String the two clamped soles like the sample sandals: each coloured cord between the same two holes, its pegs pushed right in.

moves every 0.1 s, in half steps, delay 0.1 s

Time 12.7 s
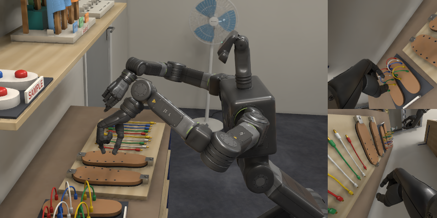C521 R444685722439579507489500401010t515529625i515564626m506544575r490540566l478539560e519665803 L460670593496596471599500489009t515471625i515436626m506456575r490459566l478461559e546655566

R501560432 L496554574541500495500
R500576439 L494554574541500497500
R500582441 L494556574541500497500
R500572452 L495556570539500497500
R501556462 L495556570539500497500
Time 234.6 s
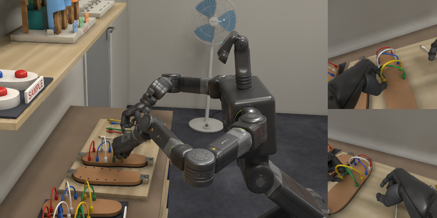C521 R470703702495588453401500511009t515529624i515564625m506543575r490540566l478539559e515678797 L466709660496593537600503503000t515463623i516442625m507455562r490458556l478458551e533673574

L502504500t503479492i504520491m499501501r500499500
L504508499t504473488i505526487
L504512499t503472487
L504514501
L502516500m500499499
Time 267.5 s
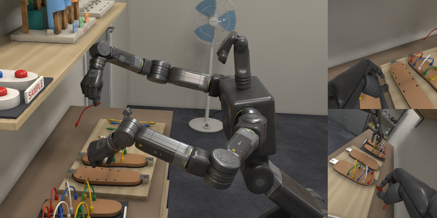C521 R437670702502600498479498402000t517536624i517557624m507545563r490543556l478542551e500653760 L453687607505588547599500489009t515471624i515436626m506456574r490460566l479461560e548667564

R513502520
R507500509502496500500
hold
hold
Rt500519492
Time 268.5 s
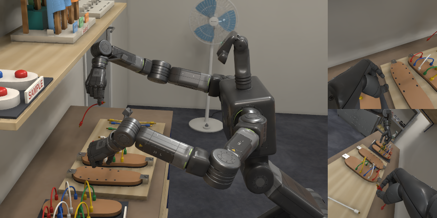C521 R439671707501600501489501401000t519537624i516558625m507545563r490543556l478542551e500654763 L453687607505588547599500489009t515471624i515436626m506456574r490460566l479461560e548667564

hold
Rt498518493i503481492
hold
hold
hold
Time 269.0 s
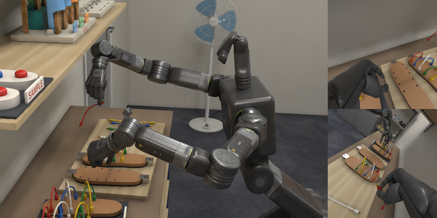C521 R439671707501600501489501401000t518537624i516558625m507545563r490543556l478542551e500654764 L453687607505588547599500489009t515471624i515436626m506456574r490460566l479461560e548667564

hold
hold
hold
hold
hold
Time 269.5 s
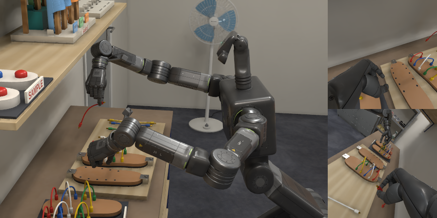C521 R439671707501600501489501401000t517537624i516558625m507545563r490543556l478542551e500654764 L453687607505588547599500489009t515471624i515436626m506456574r490460566l479461560e548667564

hold
hold
hold
hold
hold
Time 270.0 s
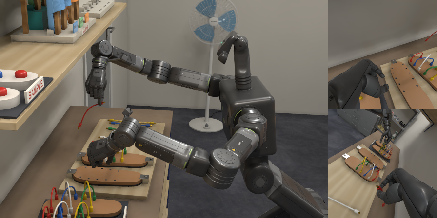C521 R439671707501600501489501401000t517537624i516558625m507545563r490543556l478542551e500654764 L453687607505588547599500489009t515471624i515436626m506456574r490460566l479461560e548667564

hold
hold
hold
hold
hold
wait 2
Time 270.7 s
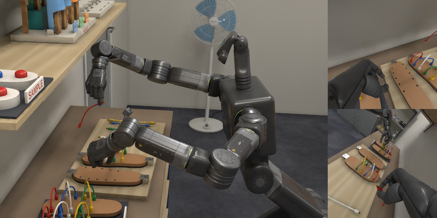C521 R439671707501600501489501401000t517537624i516558625m507545563r490543556l478542551e500654764 L453687607505588547599500489009t515471624i515436626m506456574r490460566l479461560e548667564

hold
Rt499518493
hold
hold
hold
hold
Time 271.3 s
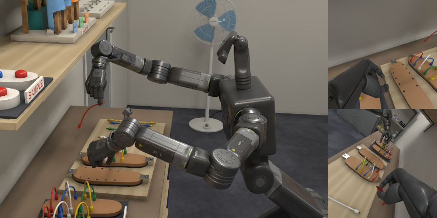C521 R439671707501600501489501401000t516537624i516558625m507545563r490543556l478542551e500654764 L453687607505588547599500489009t515471624i515436626m506456574r490460566l479461560e548667564

hold
hold
hold
hold
hold
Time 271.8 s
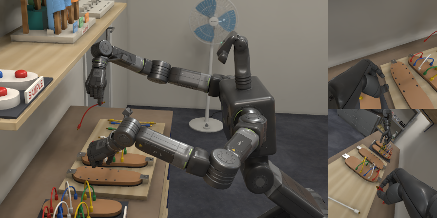C521 R439671707501600501489501401000t515537624i516558625m507545563r490543556l478542551e500654764 L453687607505588547599500489009t515471624i515436626m506456574r490460566l479461560e548667564

hold
hold
hold
hold
hold
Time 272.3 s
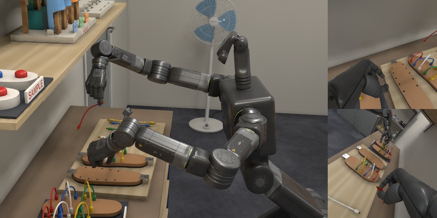C521 R439671707501600501489501401000t515537624i516558625m507545563r490543556l478542551e500654764 L453687607505588547599500489009t515471624i515436626m506456574r490460566l479461560e548667564

hold
hold
hold
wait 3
R498518502499496508500
R494538503500492516500
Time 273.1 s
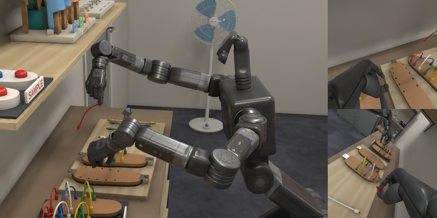C521 R439671707500600501489501401000t515537624i516558625m507545563r490543556l478542551e500654764 L453687607505588547599500489009t515471624i515436626m506456574r490460566l479461560e548667564

R489560505501490524500e503542535
R487568506500488526500e505544537 L501496504
R487576506500486528500
R489576505498488528500
R496570501498490526500
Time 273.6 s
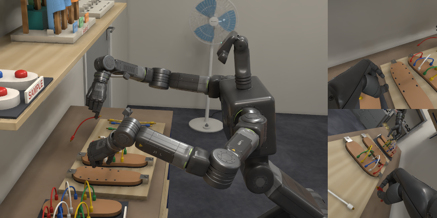C521 R435688707478598500499500400000t515537624i516558625m507545563r490543556l478542551e502665772 L453687607505588547599500489009t515471624i515436626m506456574r490460566l479461560e548667564

R508564503499492520500
R522552501500494512500
R532546500
R536540499
R534538499
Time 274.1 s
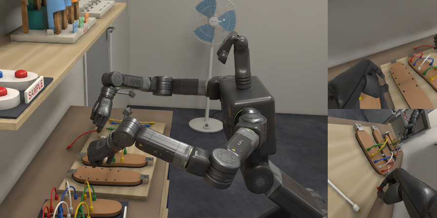C521 R438703707466594499504501400000t515537624i516558625m507545563r490543556l478542551e505677780 L453687607505588547599500489009t515471624i515436626m506456574r490460566l479461560e548667564

R533536498e513518522
R528534500t502518493
R526532500
R524528499
R518522500
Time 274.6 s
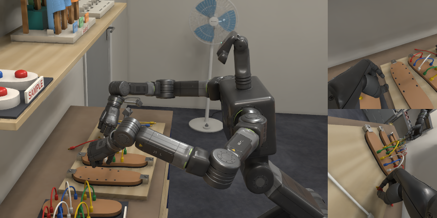C521 R446713706466594499504501400000t516537624i516558625m507545563r490543556l478542551e509682786 L453687607505588547599500489009t515471624i515436626m506456574r490460566l479461560e548667564

R514516502
R508508501
hold
hold
R502498502
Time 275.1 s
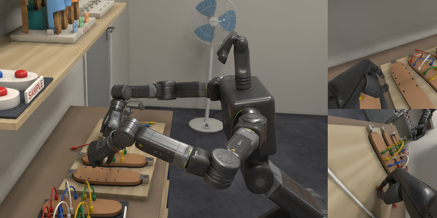C521 R448716706466594499504501400000t516537624i516558625m507545563r490543556l478542551e510684787 L453687607505588547599500489009t515471624i515436626m506456574r490460566l479461560e548667564

hold
Rt500511496i502488495
Rt500502499i500498499
Rt500499500i500501500
Rt500499500i500501500
Rt500498500i500501500
Rt500498500i500502500
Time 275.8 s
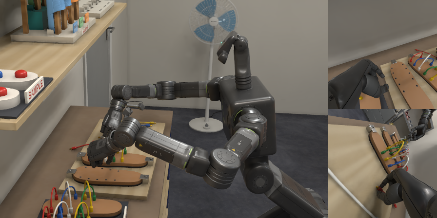C521 R448716706466594499504501400003t516535624i516560625m507545563r490543556l478542551e510684787 L453687607505588547599500489009t515471624i515436626m506456574r490460566l479461560e548667564

Rt500497500i499503500
Rt500497500m500500501r500499501l500500501
Rt500497500m500499505r500498503l501498503
Rt499498500i500501500m500499504r500497504l501497504
Rm500499507r500499506l500499504
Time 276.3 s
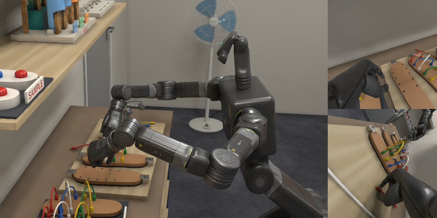C521 R448716706466594499504501400008t516531624i515563625m507544564r490542557l478541552e510684787 L453687607505588547599500489009t515471624i515436626m506456574r490460566l479461560e548667564

Rm499500505r500499504l500500502
R500492502l500500502
R494478503500500502500m500500502r500500502
R483468504499502506500m500500502r500500502l501500502
R465468505500504512500m500500502r500500502
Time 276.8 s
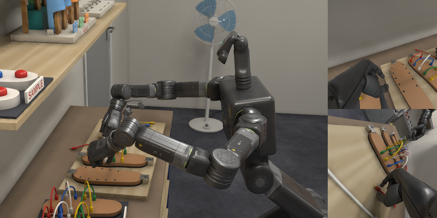C521 R447715706466594499504501400009t515530624i515564625m506543571r490540563l478540557e510684787 L453687607505588547599500489009t515471624i515436626m506456574r490460566l479461560e548667564

R445478507500506518500m500500502r500500502l501500502
R424494508500510526500m500500502
R414506509500512532500r500500501
R410512510499514534500e493506479
R416510509499512534500l500500501
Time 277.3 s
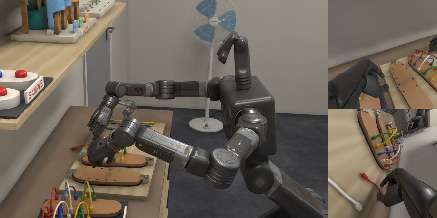C521 R431711708450586502497501400009t515530624i515564625m506543574r490540566l479539559e508683783 L453687607505588547599500489009t515471624i515436626m506456574r490460566l479461560e548667564

R428508508500510530500
R447508507501508522500
R471502504
hold
R504498501500500502500
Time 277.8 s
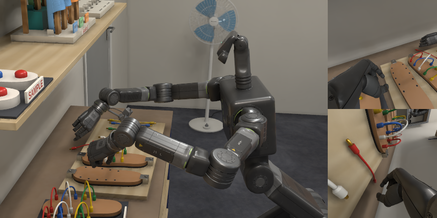C521 R413713710433574508489501401009t515530624i515564625m506543574r490540566l479539560e506684778 L453687607505588547599500489009t515471624i515436626m506456574r490460566l479461560e548667564

hold
hold
R501504492500490500500
R499510480500480500500t501506499i501494499m500500499r500500499l500500499
R500516472500474500500t500501500i500499500m500501500r500500501l500499500
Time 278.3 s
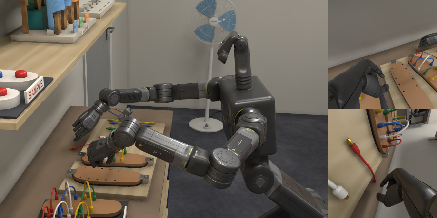C521 R413713709432573506492501400009t515530624i515564625m506543574r490540566l479539560e506685778 L453687607505588547599500489009t515471624i515436626m506456574r490460566l479461560e548667564

R500520474498474502500t500506499i500495499r500500499l500500499
R500522482498482502500t499497501i499502501m500500501r500500501l501500500
R503524492500490500500t500504499i500495499m500500499r500500499l501500499
R502520498t500497501i500502501m500500501r500500501l500500501
R502514502
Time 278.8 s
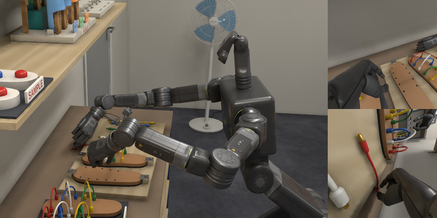C521 R413719703432573494510500400004t515533624i515561625m506544574r490540566l479539559e505688772 L453687607505588547599500489009t515471624i515436626m506456574r490460566l479461560e548667564

R502508502m500500501
hold
hold
Rt500503500i500497500
Rt500506500i500494500
hold
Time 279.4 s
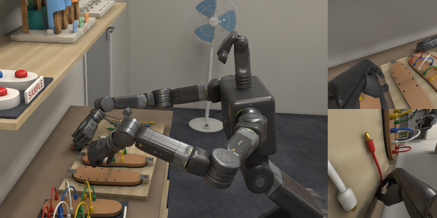C521 R413722703432573493510500400006t515532624i516562626m506544575r490540567l478539560e505690772 L453687607505588547599500489009t515471624i515436626m506456574r490460566l479461560e548667564

Rt500505500i501493500
Rt500505499i501493498m500500499r500500499l501500499
Rt501513495i502486494m500500497r500500497l501500498
Rt502520491i504479490l501500497
Rt502521491i504478490m500500497r500500497
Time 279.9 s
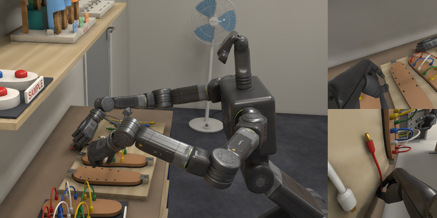C521 R413722702432573493510500400000t515536625i516558626m507544573r490540565l479539559e505690772 L453687607505588547599500489009t515471624i515436626m506456574r490460566l479461560e548667564

Rt503521492i504478491m500500497r500500497l501500497
Rm500500497r500500497
Rm500500497r500500497l500500498
Rm500500497r500500497l500500498
hold
